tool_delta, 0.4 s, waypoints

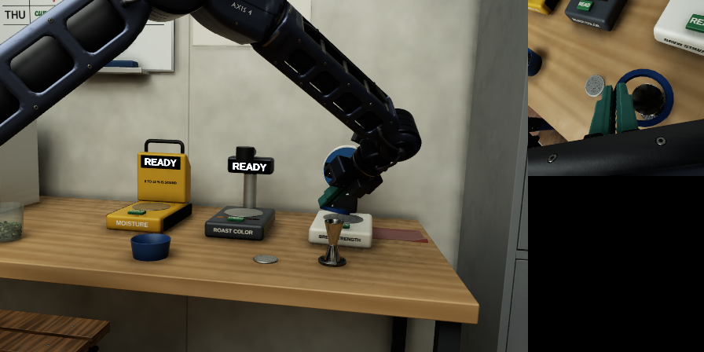R 143 187 1003, -49 69 53, 84 22 49, 4. Camera 1231, 0 13 99, 100 -3 0

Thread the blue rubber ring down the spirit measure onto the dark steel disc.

R497505502500500500496
